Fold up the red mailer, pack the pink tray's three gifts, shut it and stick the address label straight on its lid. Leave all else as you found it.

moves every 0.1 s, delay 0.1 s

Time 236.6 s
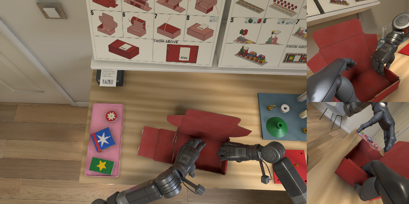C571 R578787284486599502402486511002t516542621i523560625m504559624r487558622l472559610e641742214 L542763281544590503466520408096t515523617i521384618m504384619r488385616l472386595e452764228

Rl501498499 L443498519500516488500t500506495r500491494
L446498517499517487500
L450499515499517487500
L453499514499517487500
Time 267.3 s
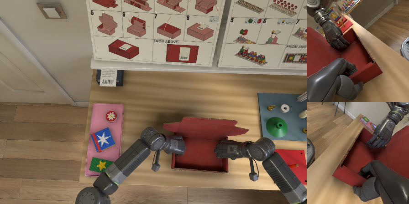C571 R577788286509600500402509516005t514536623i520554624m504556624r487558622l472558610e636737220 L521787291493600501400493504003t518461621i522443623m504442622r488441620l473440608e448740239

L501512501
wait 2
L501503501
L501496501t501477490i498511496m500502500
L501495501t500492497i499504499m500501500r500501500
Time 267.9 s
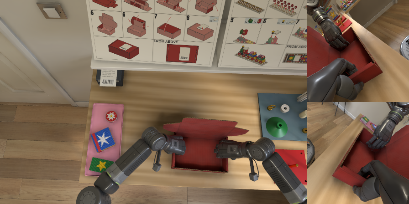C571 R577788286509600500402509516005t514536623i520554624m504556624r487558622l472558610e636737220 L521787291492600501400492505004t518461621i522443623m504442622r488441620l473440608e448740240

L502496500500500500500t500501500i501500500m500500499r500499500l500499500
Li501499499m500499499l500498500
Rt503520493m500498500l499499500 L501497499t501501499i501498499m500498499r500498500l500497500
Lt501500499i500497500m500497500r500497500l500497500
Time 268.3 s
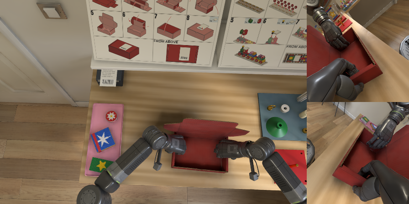C571 R577788286509600499402509516005t514536623i520555624m504556624r487557622l472557609e636737219 L522786291491600501401491505008t517465622i522442623m504441622r488440620l473439608e448739240

Lt501506500i500494501m500494501r500493500l500493500
Lt499511502i500491502m500492502r500491501l500490501
Lt498512503i499491502m500492503r500492501l500491501
Lt498507502
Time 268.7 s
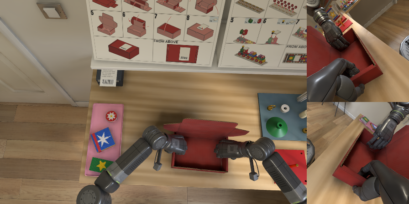C571 R577788286509600499402509516005t514536623i520555624m504557624r487557622l472557610e636737219 L522785291491600501400491505023t517473623i522434624m504433623r488432621l473430609e448739240

Li499496501m500497501
Lt499500500
Lr500499500
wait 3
L500497499t500503500i500497500m500497500r500497500l500497500
L500484499t500505500i500495500m500495500r500495500l500494500
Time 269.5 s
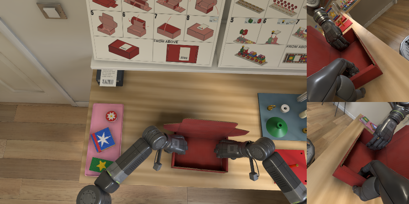C571 R577788286509600499402509516005t514536623i520555624m504557624r487557622l472557610e636737219 L522785291491600501400491505034t515478624i521428626m504429625r488427621l473426610e448739240

L500468500
L500459500
L498459499500499500500t500502500i500498500m500498500r500499500
Rt502520492r500497499l500499500 L485470496500492500500t500507500i500493500m500493500r500493500l500494500
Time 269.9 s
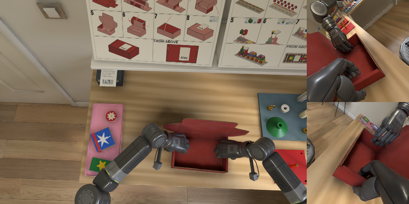C571 R577788286509600499402509516005t514536623i520555624m504557624r487557622l472557610e636737219 L522774291491600501400491505043t515482624i521424626m504424625r488423621l473421610e448736241

L470482493500485500500t500512500i500488500m500488500r500488500l500488499e468490484
L460493492501481499500t500517500i500484500m500484500r500484500l499485497e459493476
L458496493501480499500t500518500i500484500m500483500r500485500l499486495
L460498495501479499500t500518499i500483499m500482500r500486500l499488494
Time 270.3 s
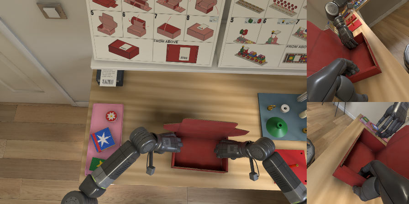C571 R577788286509600499402509516005t514536623i520555624m504557624r487557622l472557610e636737219 L508768288492600500402492482077t515499625i521407626m504407625r488407622l472405607e434731234

L463499498500479499500t500517496i500483496m500483498r500482498l501491495
L465500501500480500500i500489496r500487498l500490495
L466500503500480500500
Rt502519493m501497499 L467500504501480500500
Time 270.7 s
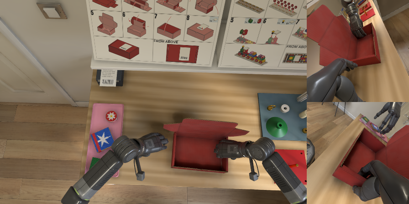C571 R577788286509600499402509516005t514536623i520555624m504557624r487557622l472557610e636737219 L496768288493600499409493459096t515515621i521394624m504391623r488390620l472394601e426730227

L467500505501480499500t500501500
L468500506501480500500
L469501507501479500500
L471501507501480500500
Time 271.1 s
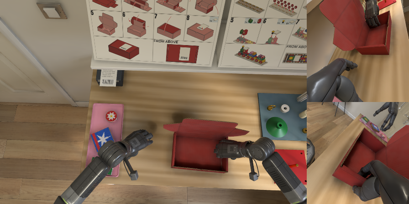C571 R577788286509600499402509516005t514536623i520555624m505556624r487557622l472557610e636737219 L482768291494600498426494433096t515516621i521394624m504390623r488390620l472392600e417728217

L471501507501480499500
L472501507501480500500
L473501507501480500500
L474501508501480500500
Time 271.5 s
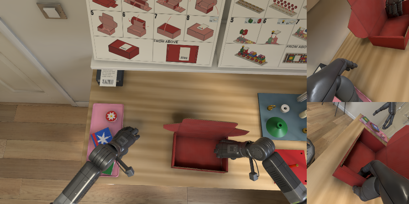C571 R577788286509600499402509516005t514536623i520555624m505556624r487557622l472557610e636737219 L471769294496600498446496416096t515516621i521394624m504390623r488390620l472392600e414726212

L474502508501480500500
L476502508501479500500
L476502508501479499500
L477503507501480499500e497496496
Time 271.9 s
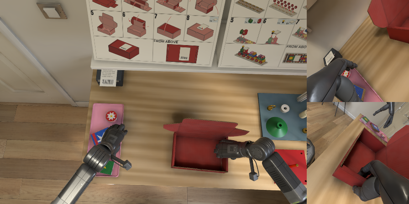C571 R577788286509600499402509516005t514536623i520555624m505556624r487557622l472557610e636737219 L461770297497600498471497404096t515516621i521394624m504390623r488390620l472392600e412726210

L477503507501480500500
L480504507501480500500
L481506507501480500500
L482508506501480500500
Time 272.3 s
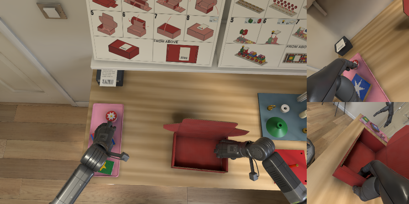C571 R577788286509600499402509516005t514536623i520555624m505556624r487557622l472557610e636737220 L453772300499600498495498400096t515516621i521394624m504390623r488390620l472392600e412725209

L483508506501480500500
L485509506501479500500
L486510507501479500500
L486510507501480500500
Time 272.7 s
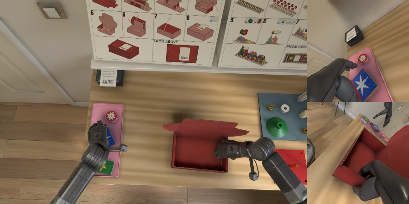C571 R577788286509600499402509516005t514536623i520555624m505556624r487557622l472557610e636737220 L447775303500600499522499402096t515516621i521394624m504390623r488390620l472392600e413727210

L488509506501481500500
Ri500494498r501496498l501499499 L493506503501487500500
hold
hold
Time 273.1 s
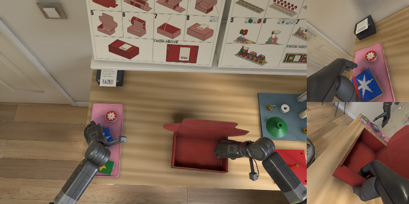C571 R577788286509600499402509516005t514536623i520555624m505556624r487557622l472557609e636737220 L443779305500600500543500410096t515516621i521394624m504390623r488390620l472392600e415729213

hold
hold
hold
L500498499
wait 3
L501513500
